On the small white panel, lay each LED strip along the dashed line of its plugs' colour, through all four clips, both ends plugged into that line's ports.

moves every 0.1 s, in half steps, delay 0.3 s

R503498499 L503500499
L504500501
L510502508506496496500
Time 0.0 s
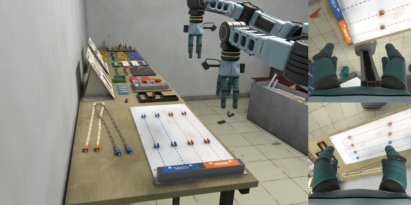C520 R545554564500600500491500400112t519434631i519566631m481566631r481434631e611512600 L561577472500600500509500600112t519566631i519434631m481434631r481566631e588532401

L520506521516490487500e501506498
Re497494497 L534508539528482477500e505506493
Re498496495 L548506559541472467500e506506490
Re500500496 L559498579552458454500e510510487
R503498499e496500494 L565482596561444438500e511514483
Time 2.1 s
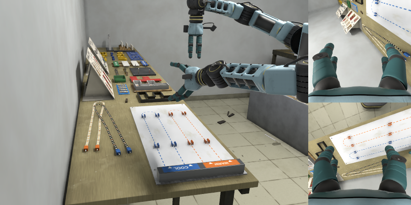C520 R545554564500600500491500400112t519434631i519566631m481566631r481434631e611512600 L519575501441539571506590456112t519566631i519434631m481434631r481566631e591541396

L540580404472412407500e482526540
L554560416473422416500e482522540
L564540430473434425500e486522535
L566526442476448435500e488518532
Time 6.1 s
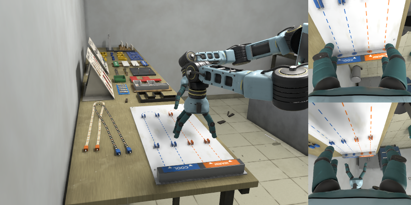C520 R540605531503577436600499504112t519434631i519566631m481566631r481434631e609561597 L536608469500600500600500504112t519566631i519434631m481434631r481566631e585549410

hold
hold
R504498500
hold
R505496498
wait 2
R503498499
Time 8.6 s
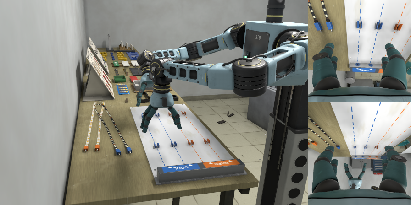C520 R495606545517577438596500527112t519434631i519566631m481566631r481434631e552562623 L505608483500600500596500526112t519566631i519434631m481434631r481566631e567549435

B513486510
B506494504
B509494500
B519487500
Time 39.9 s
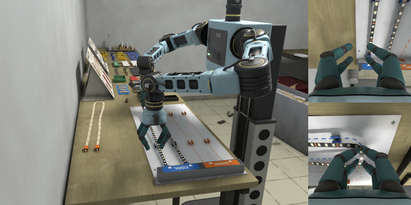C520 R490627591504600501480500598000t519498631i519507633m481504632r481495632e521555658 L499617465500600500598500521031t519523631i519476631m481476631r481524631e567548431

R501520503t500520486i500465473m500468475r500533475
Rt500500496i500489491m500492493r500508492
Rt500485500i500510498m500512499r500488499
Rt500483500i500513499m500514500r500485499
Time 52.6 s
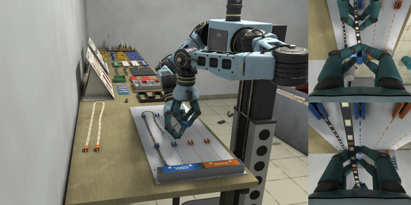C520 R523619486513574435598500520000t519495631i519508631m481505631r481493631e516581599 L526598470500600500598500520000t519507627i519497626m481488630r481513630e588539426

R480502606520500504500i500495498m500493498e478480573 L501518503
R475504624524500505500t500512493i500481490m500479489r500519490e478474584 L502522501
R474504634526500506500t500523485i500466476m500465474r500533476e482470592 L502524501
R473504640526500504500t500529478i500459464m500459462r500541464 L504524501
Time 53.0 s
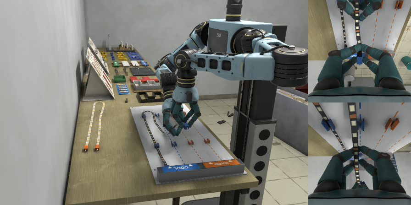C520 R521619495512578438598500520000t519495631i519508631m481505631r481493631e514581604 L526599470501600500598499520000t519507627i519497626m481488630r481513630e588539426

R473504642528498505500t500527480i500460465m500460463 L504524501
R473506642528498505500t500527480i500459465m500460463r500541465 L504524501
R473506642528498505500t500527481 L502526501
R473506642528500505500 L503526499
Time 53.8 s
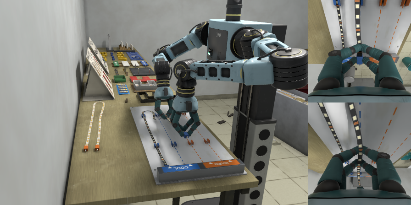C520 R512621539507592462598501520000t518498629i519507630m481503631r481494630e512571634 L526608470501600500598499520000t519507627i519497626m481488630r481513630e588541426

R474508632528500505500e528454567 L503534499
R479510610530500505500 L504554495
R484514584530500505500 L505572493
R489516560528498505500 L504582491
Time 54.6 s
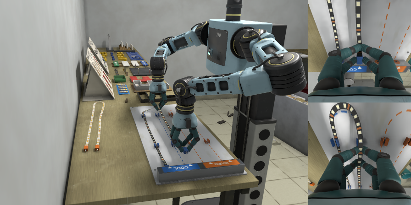C520 R504625575502600491598500520000t518498629i519507630m481503631r481494630e519560654 L527624469501600500598499520000t518507627i519497626m481488630r481513630e586545427

hold
hold
R502500501 L502500501
hold
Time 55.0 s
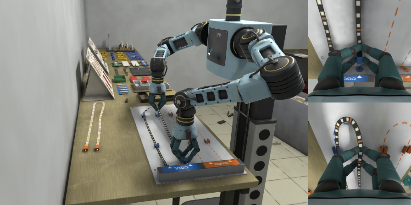C520 R503626579500600499598500520000t518498629i519507630m481503631r481494630e518560654 L527632467501600500598499520000t518507627i519497626m481488630r481513630e585547427

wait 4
L503500493
L505500483
L506500474
L506498472
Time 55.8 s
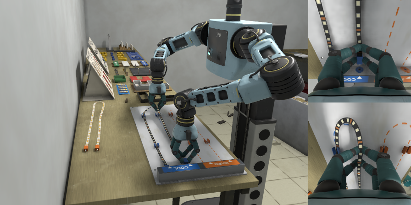C520 R503626579500600500598500520000t518498629i519507631m481503631r481494630e518560653 L527632467500600500598500520000t518507627i519497626m481488630r481513630e585547427

L506498472
L508498475
L508500475
L508498473
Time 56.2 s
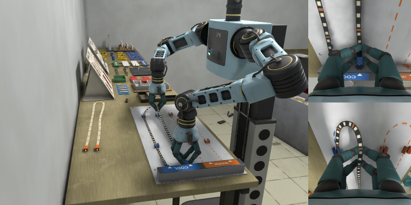C520 R503626579500600500598500520000t518498629i519507631m481503631r481494630e518560653 L528632464500600500598500520000t518507627i519497626m481488630r481513630e587546427

hold
L505500481
hold
R504498495
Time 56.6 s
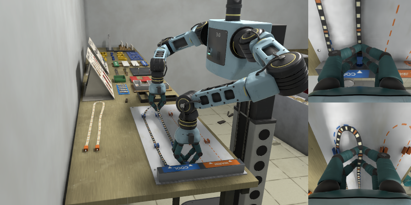C520 R503626579500600500598500520000t518498629i519507630m481503631r481494630e518560653 L528632461500600501598499520000t518507627i519497626m481488630r481513630e589545427

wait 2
L503504486
L502506490
L503506486
L505504483
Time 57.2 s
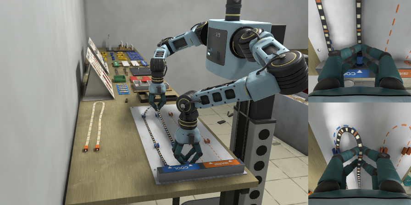C520 R503627580500600500598500520000t518498629i519507630m481503631r481494630e518560653 L529632461500600501598500520000t518507627i519497626m481488630r481513630e590545427

L504500484
L504498491
L502496494
L501494496
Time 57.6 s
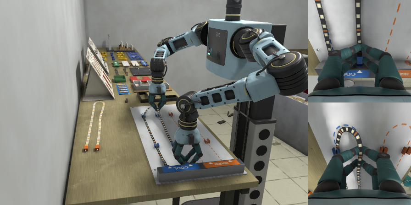C520 R503626579500600500598500520000t518498629i519507631m481503631r481494630e518560653 L529633460500600501598499520000t518507627i519497626m481488630r481513630e589545427

L503494493
L504494489
L504496489
L502498488
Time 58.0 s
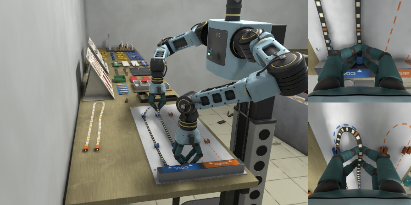C520 R503627579500600500598500520000t518498629i519507630m481503631r481494630e518560653 L529633460501600501598499520000t518507627i519497626m481488630r481513630e589545427

hold
hold
hold
L501498498
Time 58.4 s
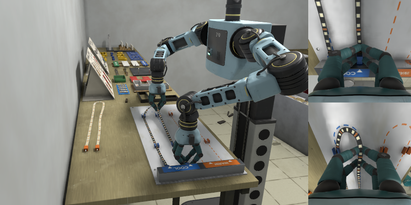C520 R503626579500600500598500520000t518498629i519507631m481503631r481494630e518560653 L529632460500600501598499520000t518507627i519497626m481488630r481513630e590545427

L500498504
L500498506
hold
hold
hold
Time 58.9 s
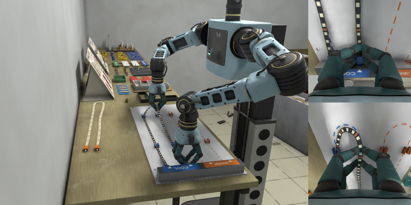C520 R503626579500600500598500520000t518498629i519507631m481503631r481494630e518560653 L529633460501600501598499520000t518507627i519497626m481488630r481513630e589545427

L501498503
L502498501t500479487i500529477m500539471
Lt500487493i500520487m500530481r500468480
Lt500503501i500498500m500508496r500491495
Lt500515504i500481505m500491501r500509501
Lt500516503i500479505m500488501r500511501
Lm500488501r500512501
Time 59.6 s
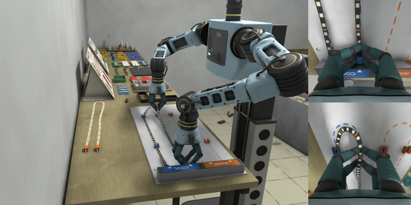C520 R504626579500600500598500520000t518498629i519507630m481503631r481494630e518560653 L529633460500600500598499520000t518507627i519497626m481487630r481513630e589545427

L502498501m500493501r500507501
Lm500498500r500502500
L502496501
R504506501 L500484504m500501500
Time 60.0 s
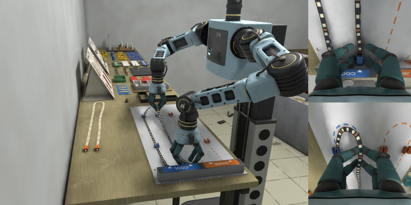C520 R504626579500600500598500520000t518498629i519507631m481503631r481494630e518560653 L529632460500600500598500520028t518523631i519478631m481477631r481523631e589545427

R506514502 L499470508
R506520502 L496454511497498501500
R506524502500498500500 L492446514
R504524501 L487444512
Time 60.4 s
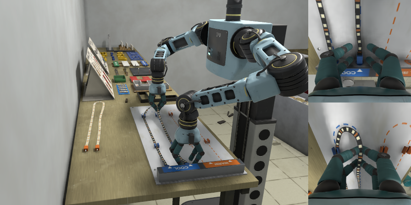C520 R504627579500600500598500520000t518498629i519507631m481503631r481494630e518560653 L528631461500600500598500520031t518524631i519476631m481476631r481524631e589545427

R504522501 L481448510500500500500
R504518501 L476452506
R504516501 L473456504
R502516501 L475460503
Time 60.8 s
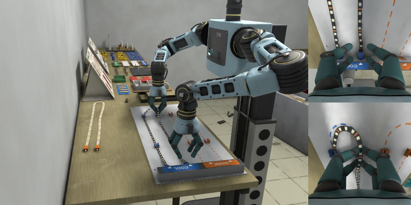C520 R504631579500600500598500521000t518498629i519507631m481503631r481494630e519562653 L527623462500600499598500521031t518524631i519476631m481476631r481524631e590543426

R504518501t500526481i500460466m500460464r500540466 L477466504
Rt500518488i500468477m500470476r500532477 L484476502
Rt500502497i500489493m500492493r500511493
Rt500489502i500506500m500511501r500494500 Le496494499
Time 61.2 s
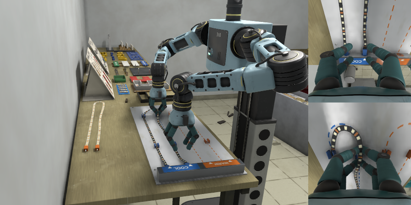C520 R504632579500600500598500521000t518498629i519507630m481502630r481493630e519562653 L523616463500600500598500521031t518524631i519476631m481476631r481524631e588543426

Rt500489502i500509501m500513502r500492502 L499498502
Rr500491503
R504512501m500513505
Rm500509503r500491503
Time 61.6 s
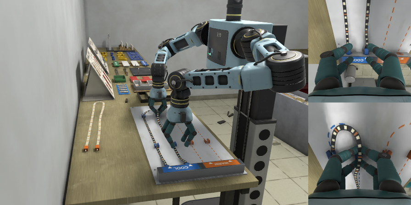C520 R504633579500600499598501521000t518492630i519508630m481503627r481493628e519562653 L521614463500600500598500521031t518524631i519476631m481476631r481524631e586543427

R500500504t500497500i500503500m500505501r500490502
R500488504r500491502
R500474504t500495500i500505500m500504499r500489501
R502460501t500496500r500494500
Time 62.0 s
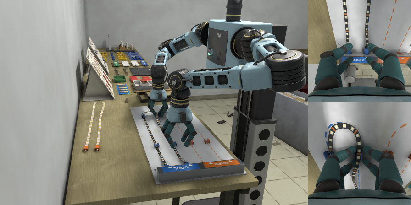C520 R505634578500600500598500521013t518485631i519515631m481516632r481486631e519563652 L521614463500600500598500521031t518524631i519476631m481476631r481524631e586542426

R503450497t500495500i500505500m500505500
R503440493i500504500r500500499
R504434489t500497500i500504500m500504500
R504440489t500498500m500502500
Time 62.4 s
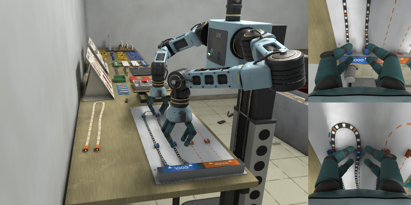C520 R504630579500600500598500521023t518480631i519519631m481520631r481476632e519562653 L521614463500600500598500521031t518524631i519476631m481476631r481524631e586542426

R504452491
R502470494 L502498501
hold
hold
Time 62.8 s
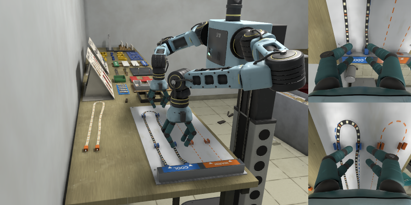C520 R505620577500600500598500521030t518477631i519523631m481523631r481477631e517560653 L521614463500600500598500521031t518524631i519476631m481476631r481524631e586542426

R502498501
hold
hold
B503498500
B514493500
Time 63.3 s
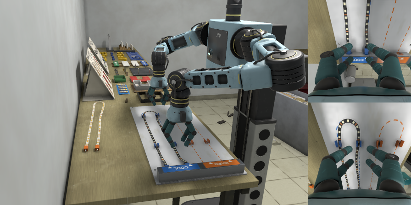C520 R505618577500600500598500521031t518476631i519524631m481523631r481477631e517559652 L521614463500600500598500521031t518524631i519476631m481476631r481524631e586542426

B527486501
B538481501
B544478500
B544478500
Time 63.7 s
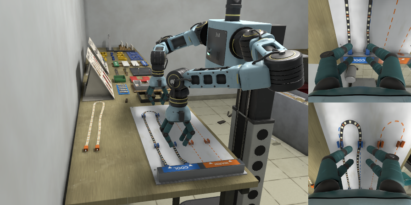C520 R502617577499600500598501521031t518476631i519524631m481523631r481477631e514559653 L518613464499600500598501521031t518524631i519476631m481476631r481524631e583542427

B538480501
B527486501
B513493500
hold
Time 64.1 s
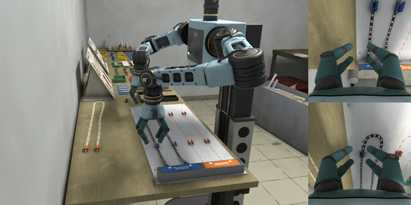C520 R480618583501600500598499521031t518476631i519524631m481523631r481477631e495559658 L496614470501600499598500521031t518524631i519476631m481476631r481524631e564542432

hold
hold
hold
hold
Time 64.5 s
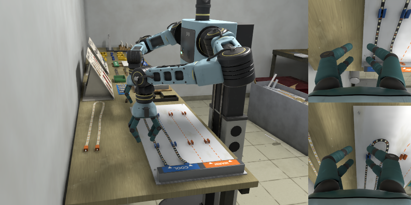C520 R476618585500600500598500521031t518476631i519524631m481523631r481477631e487559660 L492614471500600499598500521031t518524631i519476631m481476631r481524631e557542435

hold
hold
hold
hold
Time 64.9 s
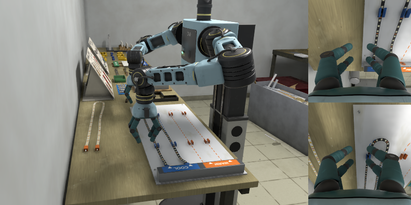C520 R475618584500600500598500521031t518476631i519524631m481523631r481477631e487559660 L491614471500600500598500521031t518524631i519476631m481476631r481524631e557542435

hold
hold
R491496495494500500500t500491500i500509500m500509500r500491500 L488502508
R481492488488502498500t500487500i500513500m500514500r500486500 L472506517
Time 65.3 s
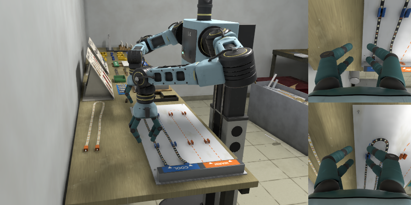C520 R476618585500600500598500521031t518476631i519524631m481523631r481477631e487559660 L492614471500600500598500521031t518524631i519476631m481476631r481524631e557542435

R464486477478502496500t500488500 L447512531500502500500
R448484469470502495500 L426516542
R432478459462504494500 L407520552500504500500
R426476454457504494500 L396522558
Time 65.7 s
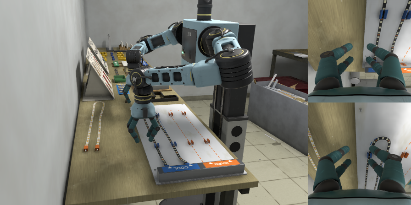C520 R474617583501600496598500521049t518467631i519532631m481532631r481468631e487559660 L489614472500600500598500521031t518524631i519476631m481476631r481524631e555543435

R422474452454504493500 L391524560499504502500
R421474450454504493500 L390524562501504503500
R421474450452504492500 L390522562501504503500
R421474450454506493500 L390522562500504504500e396520573
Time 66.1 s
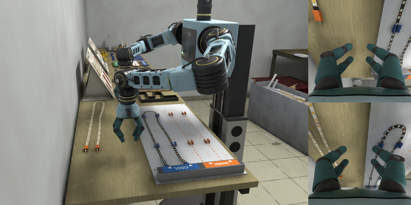C520 R463614576505597477598500519057t518463631i519536631m481537631r481463631e487558661 L474618480501600500598499519031t518524631i519476631m481476631r481524631e540549439

R424476453455506495500 L395522560499504504500
R431478456459506495500 L404520553499504504500
R445482466465504495500 L423516543
R461486474474504496500 L443510531
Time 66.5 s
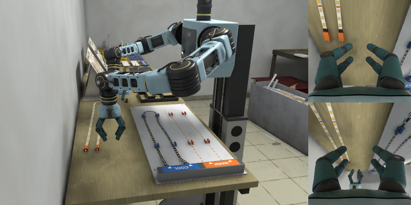C520 R450610567509588453598499517057t518463631i519536631m481537631r481463631e486560659 L456622490501600500598499517031t518524631i519476631m481476631r481524631e522554449

R478492485 L467506519501502503500
R490496492
hold
R501498498499500502500 L500500500499500502500
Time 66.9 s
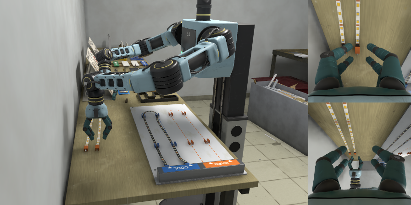C520 R441607562510578438599499516057t518463631i519536631m481537631r481463631e485563655 L444625497501600500599499516031t518524631i519476631m481476631r481524631e511556460

hold
hold
L504514501
L504528501499502502500
L506542502
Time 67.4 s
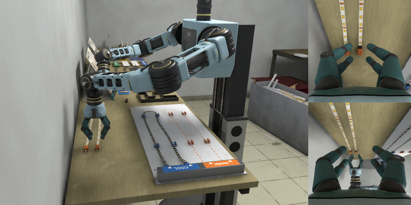C520 R440607561510577437599500515057t518463631i519536631m481537631r481463631e485563654 L442625497500600500599500515031t518524631i519476631m481476631r481524631e509556462

L504546501
L504544501500502500500
L502536501
L503524499
